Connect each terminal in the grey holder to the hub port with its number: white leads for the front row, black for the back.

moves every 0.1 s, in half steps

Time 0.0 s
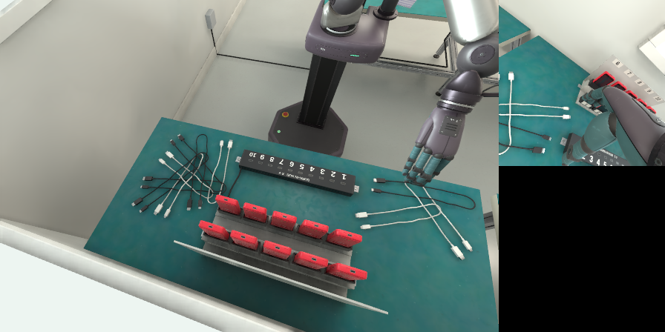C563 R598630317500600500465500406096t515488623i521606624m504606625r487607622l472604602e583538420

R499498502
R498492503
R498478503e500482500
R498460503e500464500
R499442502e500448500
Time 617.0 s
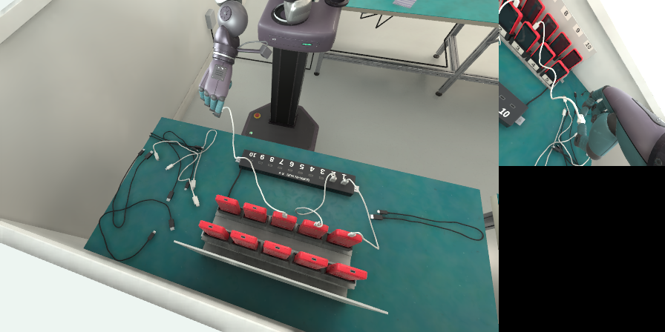C563 R469631363479597489480485403004t514533607i519559609m507545563r490543556l478542551e468536469

R523480517481512439500i503481486e573440516
R514472511482512450500e568446508
R508472506487512463500t503515492i503482488m500500499r500501499e553460502
R503478502489508477500t504513493i503484489e536474499
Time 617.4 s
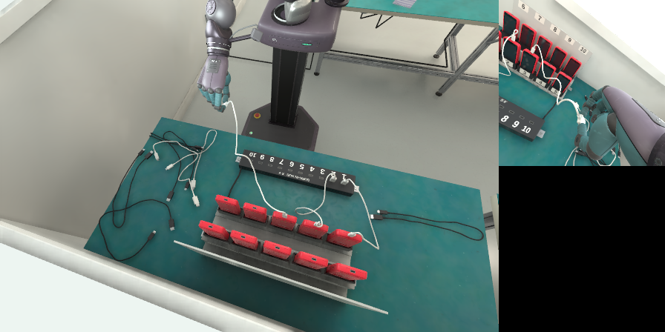C563 R473628365505598480469483406004t514533607i519559609m507545563r490543556l478542551e478528471

R500484503495506486500t503509495i502488492l500500499e520484500
R500490503496502492500t503507496i502489493e513492499
R500494503498502496500e507496500
Ri500490494e503498500
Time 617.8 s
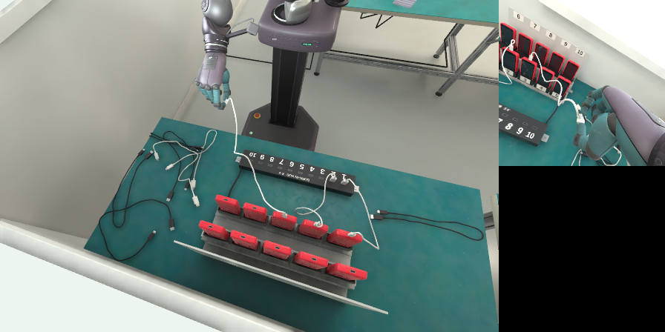C563 R473626365511597478466482408004t516533607i521558609m507545562r490543555l478542550e481526471

R502498501
hold
hold
hold
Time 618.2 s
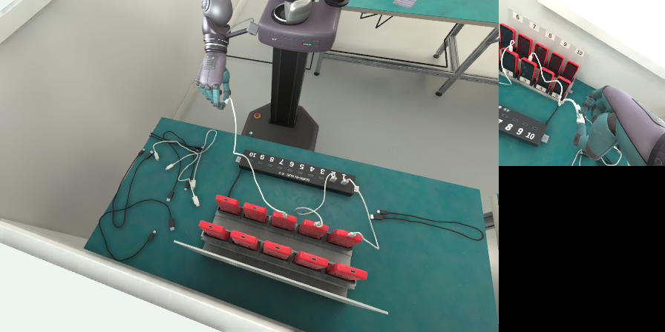C563 R473626365511597477466482408004t516533607i520559609m507545562r490543555l478542550e481526471

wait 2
R502500501
R504500501e506498495
R506502499e512494487
R508504499501500498500e521488481
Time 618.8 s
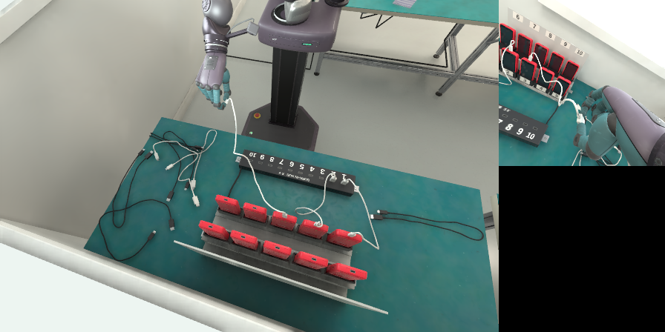C563 R473626365511597477466482408004t516533607i520559609m507545562r490543555l478542550e481525470

R511504498e526484475
R511502498e533480472
R511498496e541478468
R515498493498500499500e543478465
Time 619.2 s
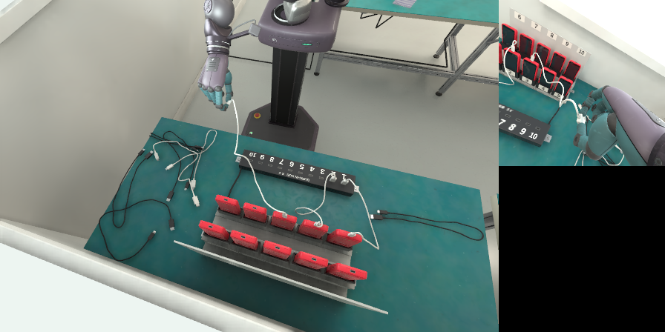C563 R475627364512597478466483408004t516533607i520559609m507545562r490543555l478542550e486523466

R517498490e544480463
R523500489500500497500e546482462
R531502485498500496500e544484460
R541502481499502494500e541486458
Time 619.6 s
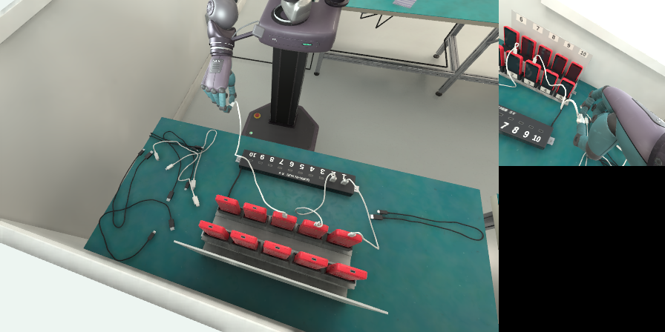C563 R478627362513597478465483408004t516533607i520559609m507545562r490543555l478542550e492520461

R551504475500502493500e539490457
R561504468499504492500e539492454
R568506465500504490500e540494452
R573506462498506489500e540496452
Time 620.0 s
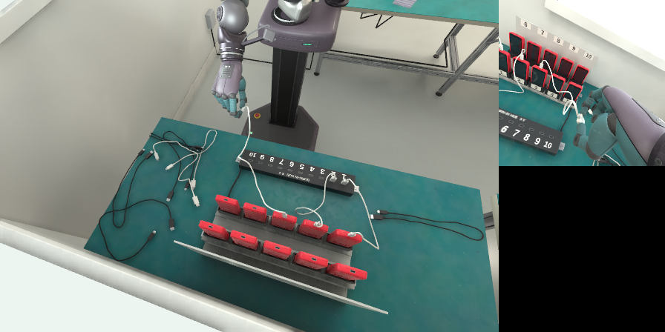C563 R486628357517596477463485408004t516533607i520559609m507545562r490543555l478542550e498518454

R576504461499506487500e543496452
R574504460499508487500e544498453
R574502460499510487500e549498454
R572502459499512487500e550500455
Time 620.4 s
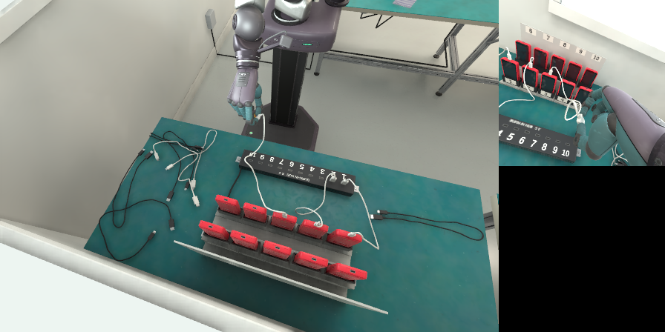C563 R498629351523594476459487410004t516533607i520559609m507545562r490543555l478542550e505518446

R571502458498514486500e552502456
R568502458498516486500e555504456
R567504460496518485500e558504455
R565504459496520485500e559506457
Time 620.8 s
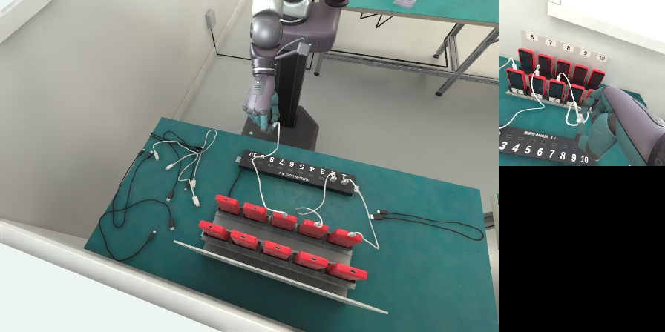C563 R508630344528592474451490413004t516533607i520559609m507545562r490543555l478542550e512518440

R560504459497524483500e561508458
R554506460497526483500e558510461
R549508464496526485500e554510463
R543510469495526484500e549512467
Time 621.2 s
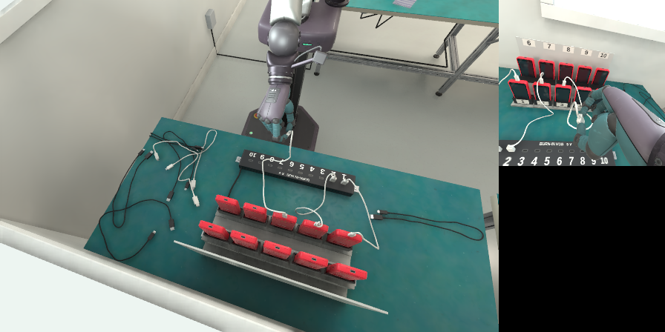C563 R517631338532589469440493420004t516533607i520559609m507545562r490543555l478542550e521520434

R537510473493526485500e544512470
R532510477493528485500e537512473
R530512480493528485500e529512474
R526512482493530485500e519512474
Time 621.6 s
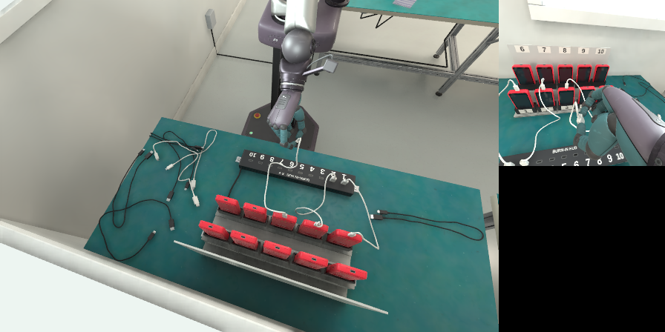C563 R523632333534586461429496430004t516533607i520559609m507545562r490543555l478542550e527522429

R523514485493532485500e509514474
R523518489492536484500e499516472
R522522497490542483500e493518470
R519526504487546483500t502507497i500489493l500500501e490520466
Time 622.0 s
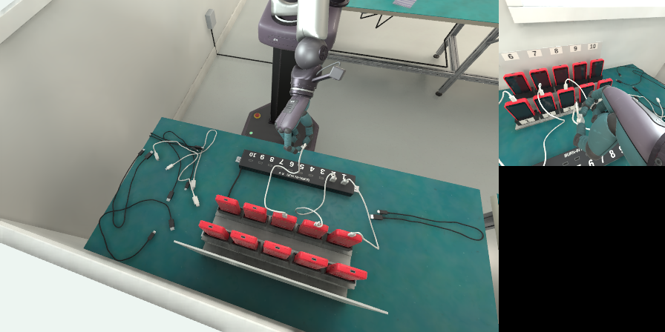C563 R527634330533581452418500443004t516533607i520559609m507545562r490543555l478542550e528524425

R518524513487548483500e497520468
R513524522486548485500e509518472
R511520528486544485500e519516477
R510516530488536489500e527512483
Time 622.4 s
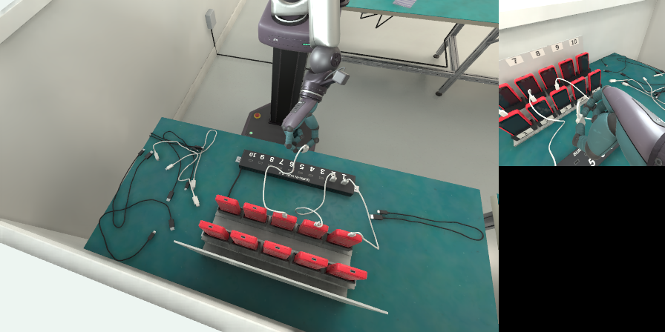C563 R529638332526575439406504465005t517532608i518558608m507545562r490543555l478542551e528526421

R507510528489528492500e530508490
R503506522492520494500e526506495
R503504517495514496500
R500502510
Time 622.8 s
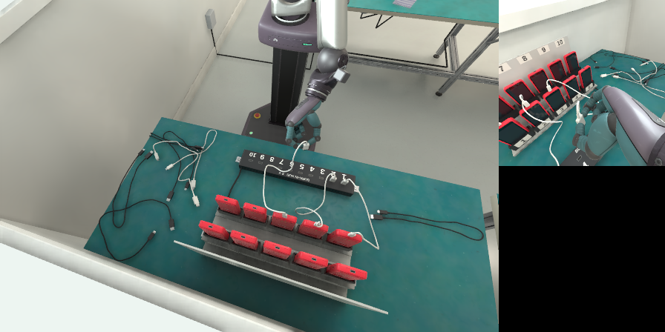C563 R530639335520571433403506477005t517532608i518558608m507545562r490543555l478542551e532527420

hold
hold
R498498503500502500500
hold
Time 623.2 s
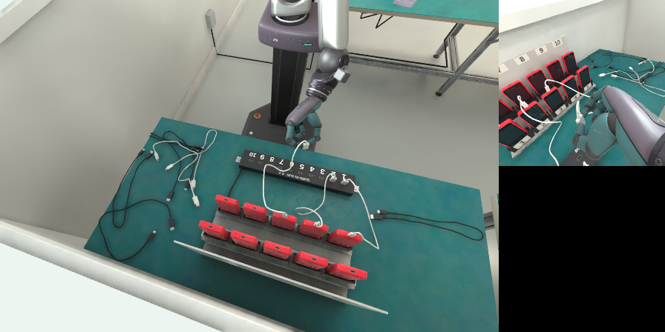C563 R530640335519571432402506479005t517532608i518558608m507545562r490543555l478542551e532528420

Rt500509495i502490494
hold
hold
R520510497496516502500
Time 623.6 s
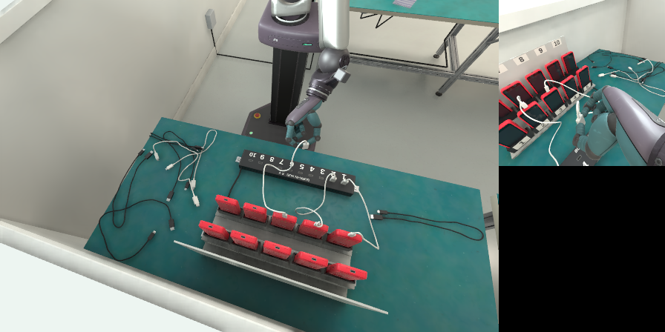C563 R530640335519571432402506480005t517532608i518558608m507545562r490543555l478542551e533527420

R539526491495532504500
R563548485491546506500
R577566480492552507500
R581584480491554508500
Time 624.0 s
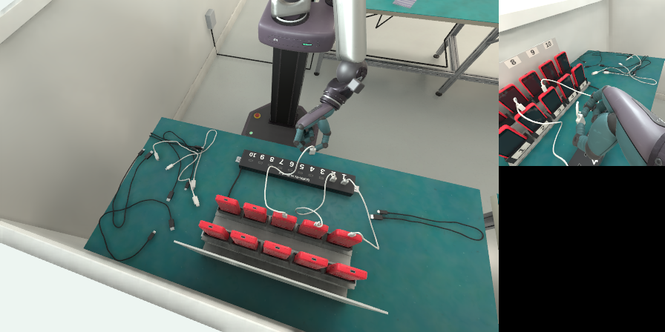C563 R537645332504569427400504498005t517532608i518558608m507545562r490543555l478542551e540535411

R579596484494552508500
R565606489495538506500
R552610491498524503500
R534598495499510502500
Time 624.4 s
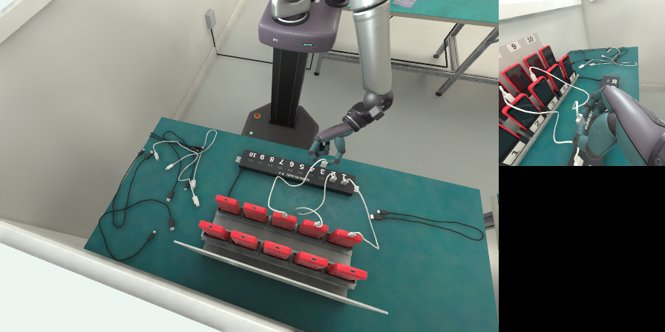C563 R547660330485566427402500521005t517532608i518558608m507545562r490543555l478542551e552554399

R517580497
R507550500
hold
hold
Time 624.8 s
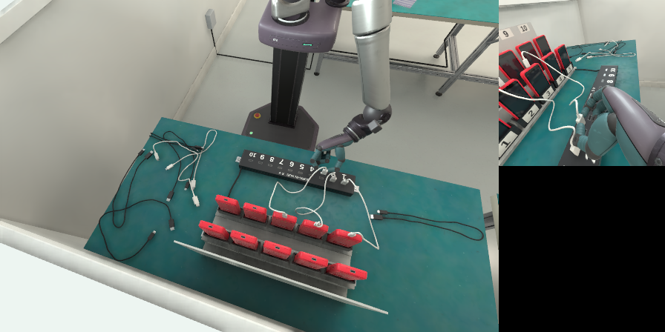C563 R549670329483566427402500522005t517532608i518558608m507545562r490543555l478542551e556563395

hold
Rt499508495
hold
hold
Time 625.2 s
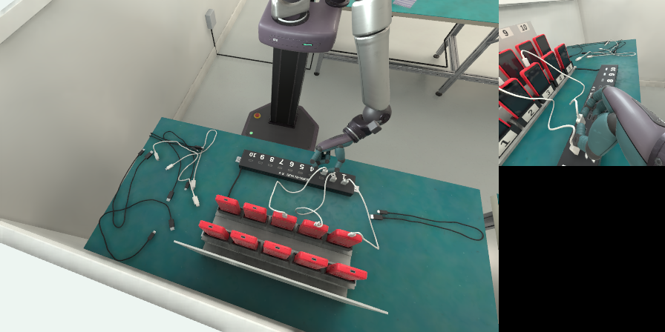C563 R549671329483566427402500522005t516532607i518559608m507545562r490543555l478542551e556563395

hold
hold
R498498503
hold
hold
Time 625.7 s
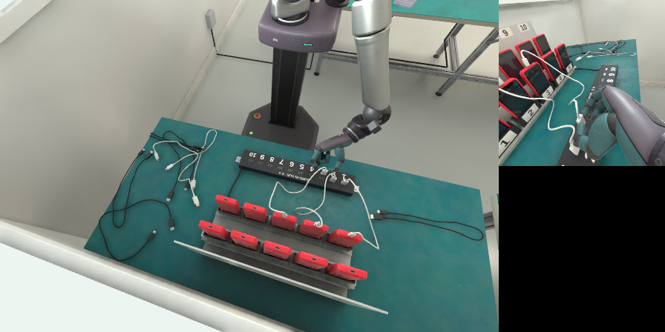C563 R549671329483566427402500522005t516532607i518559608m507545562r490543555l478542551e556563395

R496508502495500496500
R496518502493500492500
R496524502493500492500
R497522500
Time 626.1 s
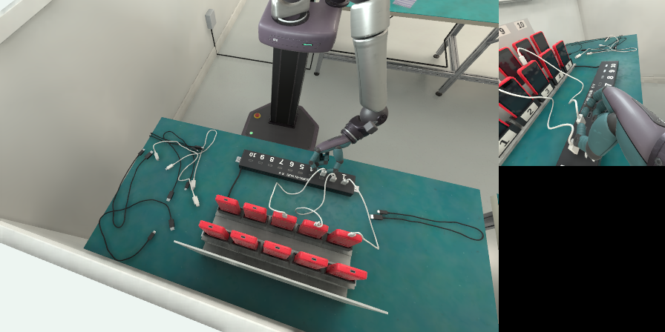C563 R549673329485565425402503522005t516532607i518559608m507545562r490543555l478542551e556564395

R497514500
hold
hold
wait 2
R500502503
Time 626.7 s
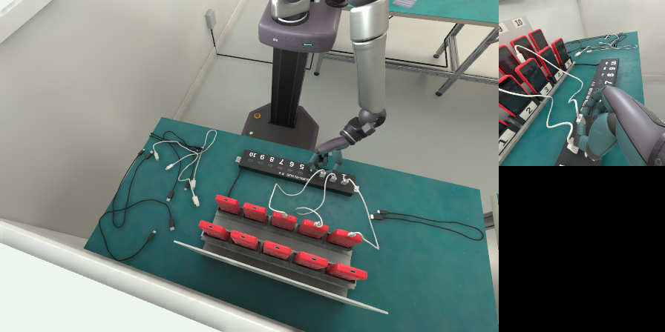C563 R549675329486564425403504522005t516532607i518559608m507545562r490543555l478542551e556565394

R500504503
R500506503499502502500
R500506503
hold
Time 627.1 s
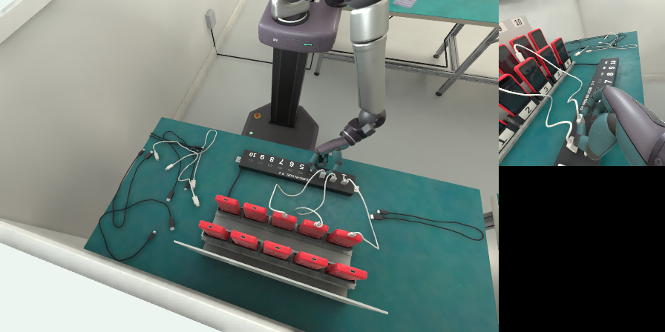C563 R549676329485564425403504522005t516532607i518559608m507545562r490543555l478542551e557567394

R499504502498500499500
Rt500509495i503489493
hold
Rt500511494i502487492
